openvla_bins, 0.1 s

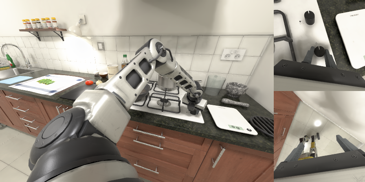R 450 220 -123, 0 89 46, 45 41 -79, 110. L 348 119 637, 37 61 70, 70 31 -64, 35. Camera 425, 0 -89 -45

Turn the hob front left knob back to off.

128 128 128 128 128 128 255 128 128 128 128 121 125 69
